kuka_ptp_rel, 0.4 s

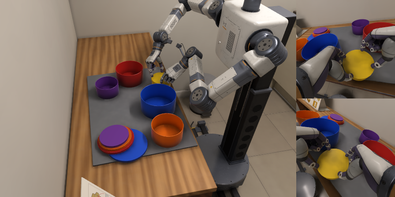R joints 45 81 -77 118 88 -24 9, 407 -248 91, -17 38 -91, 90 43 1, 41, tips 16 8 124, 15 84 125, 6 43 74, -10 41 66, -21 39 60. L joints 44 -5 -93 105 -1 -107 127, 367 -169 90, 20 -38 -90, -90 -44 -2, 43, tips 15 -7 124, 16 -86 126, 6 -43 74, -10 -40 66, -22 -39 59. Torso joints 767. Base. Camera 739 955 935, -17 -75 -64, -97 23 -1

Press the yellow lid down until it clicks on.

R: PTP_REL {A1 -0.52, A2 -0.37, A3 -0.10, A4 -0.98, A5 1.85, A6 0.77, A7 -2.19}
R: GRIP(39.4)
L: PTP_REL {A1 -0.28, A2 0.12, A3 -0.08, A4 -0.58, A5 -0.19, A6 0.65, A7 -0.01}
L: GRIP(28.1)
L: SET_thumb({thumb_x 0.6, thumb_y -3.7, thumb_z 0.4})
L: SET_index({index_x 0.0, index_y 3.4, index_z 0.5})
L: SET_middle({middle_x 0.0, middle_y -0.1, middle_z -4.8})
L: SET_ring({ring_x 0.1, ring_y 0.1, ring_z -4.6})
L: SET_little({little_x 0.8, little_y -0.1, little_z -3.1})
SET_torso({t1 -1.0})
